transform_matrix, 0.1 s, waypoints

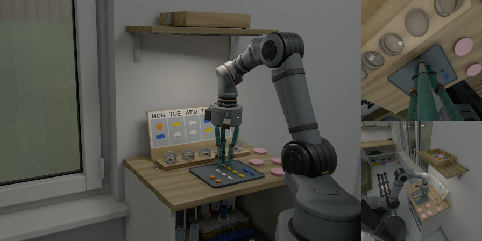R 338 -390 818, 0 0 -100, -62 -79 0, 23. Base. Camera 183 742 1253, 26 -93 -25, -96 -27 2
matrix: 0.788 -0.616 0.003 0.338 -0.616 -0.788 0.002 -0.390 0.001 -0.004 -1.000 0.818; gripper: 0.023
base: 0.000 0.000 0.000

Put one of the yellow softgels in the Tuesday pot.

matrix: 0.789 -0.614 0.005 0.338 -0.614 -0.789 0.002 -0.391 0.003 -0.004 -1.000 0.819
base: 0.000 0.000 0.001
